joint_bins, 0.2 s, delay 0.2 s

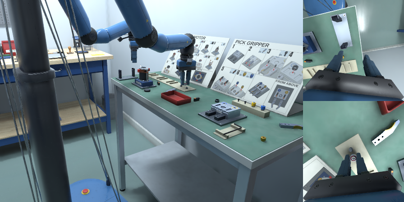R joints -6 27 62 0 -89 -54, 591 -160 35, 0 0 -100, -87 50 0, 21. L joints 2 18 89 0 -107 -34, 543 235 108, 0 0 -100, 53 85 0, 62. Torso joints 843. Base. Camera -353 -926 380, 63 69 -36, 74 -67 1

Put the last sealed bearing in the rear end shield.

113 119 159 128 107 124 32 117 135 100 128 147 181 92 128 128 128 128
